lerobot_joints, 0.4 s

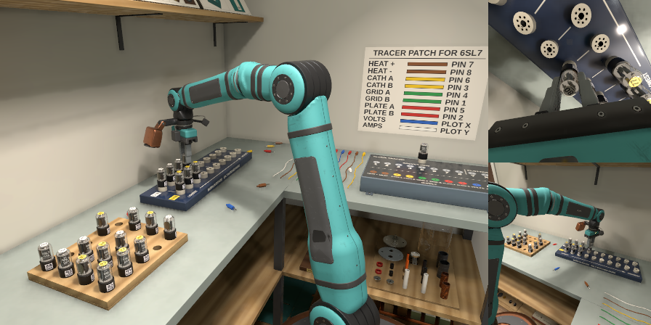R joints 43 12 92 1 76 -87, 587 -487 98, 1 1 -100, -70 72 0, 28. Base. Camera 227 745 514, 11 -94 -33, -99 -11 -2
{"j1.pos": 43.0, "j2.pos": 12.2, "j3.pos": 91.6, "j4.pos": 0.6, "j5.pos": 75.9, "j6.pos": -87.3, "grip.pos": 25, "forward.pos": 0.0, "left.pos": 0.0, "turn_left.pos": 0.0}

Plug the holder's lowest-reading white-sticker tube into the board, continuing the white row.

{"j1.pos": 42.7, "j2.pos": 12.5, "j3.pos": 93.1, "j4.pos": 0.1, "j5.pos": 74.0, "j6.pos": -86.9, "grip.pos": 0, "forward.pos": 0.0, "left.pos": 0.0, "turn_left.pos": 0.0}
